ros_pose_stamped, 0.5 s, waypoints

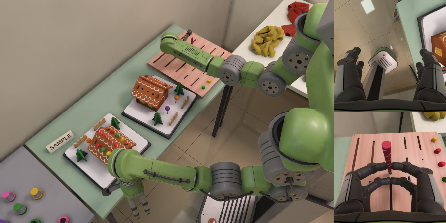R 538 -470 60, -20 -68 -70, -96 29 -1, 5, tips 18 -12 130, 18 9 131, -18 6 129, -18 -6 129. L 460 337 136, 0 0 -100, 74 -67 0, 126, tips 18 74 147, 18 -74 147, -18 -74 147, -18 74 147. Base. Camera 236 586 1100, 21 -52 -83, -92 -38 0
right_pose: {position: {x: 0.5376, y: -0.4704, z: 0.0602}, orientation: {x: 0.547, y: -0.743, z: 0.232, w: 0.308}}
right_gripper: {position: 0.0045}
right_thumb: {thumb_x: 0.0183, thumb_y: -0.0119, thumb_z: 0.1305}
right_index: {index_x: 0.0184, index_y: 0.0086, index_z: 0.1307}
right_middle: {middle_x: -0.0184, middle_y: 0.0062, middle_z: 0.1293}
right_ring: {ring_x: -0.0184, ring_y: -0.0059, ring_z: 0.1293}
left_pose: {position: {x: 0.4601, y: 0.3367, z: 0.1355}, orientation: {x: 0.914, y: 0.405, z: -0.001, w: 0.001}}
left_gripper: {position: 0.1261}
left_thumb: {thumb_x: 0.0184, thumb_y: 0.0740, thumb_z: 0.1466}
left_index: {index_x: 0.0184, index_y: -0.0741, index_z: 0.1465}
left_middle: {middle_x: -0.0184, middle_y: -0.0741, middle_z: 0.1465}
left_ring: {ring_x: -0.0184, ring_y: 0.0741, ring_z: 0.1465}
base: {forward: 0.0000, left: 0.0000, turn_left: 0.000}

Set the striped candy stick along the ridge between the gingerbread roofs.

right_pose: {position: {x: 0.5591, y: -0.3975, z: 0.0948}, orientation: {x: 0.424, y: -0.856, z: 0.268, w: 0.125}}
right_gripper: {position: 0.0000}
right_thumb: {thumb_x: 0.0183, thumb_y: -0.0079, thumb_z: 0.1282}
right_index: {index_x: 0.0184, index_y: 0.0025, index_z: 0.1274}
right_middle: {middle_x: -0.0184, middle_y: 0.0020, middle_z: 0.1271}
right_ring: {ring_x: -0.0184, ring_y: -0.0017, ring_z: 0.1273}
left_pose: {position: {x: 0.4601, y: 0.3369, z: 0.1355}, orientation: {x: 0.914, y: 0.405, z: -0.001, w: 0.001}}
